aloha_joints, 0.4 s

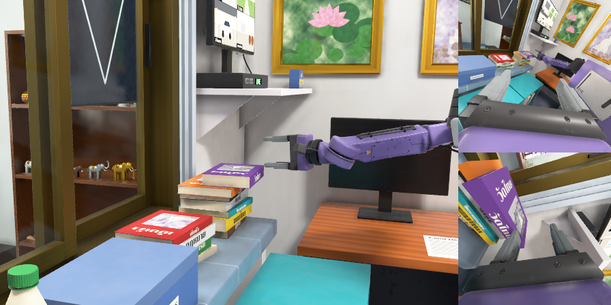R joints 102 147 65 126 -35 49 -3, 262 -730 226, 51 -86 -8, 1 -8 100, 62. L joints 134 42 34 94 59 -86 106, 493 93 377, -21 -97 -7, -96 20 21, 94. Torso joints 787. Camera 963 394 410, -45 -88 -14, -89 45 1
[2.333, 0.740, 0.600, 1.635, 1.034, -1.505, 1.846, 1.00, 1.782, 2.559, 1.132, 2.193, -0.608, 0.851, -0.053, 0.66, 0.787]

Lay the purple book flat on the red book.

[2.332, 0.739, 0.600, 1.635, 1.034, -1.505, 1.845, 1.00, 1.748, 2.543, 0.958, 1.954, -1.459, 0.547, 0.889, 0.66, 0.787]
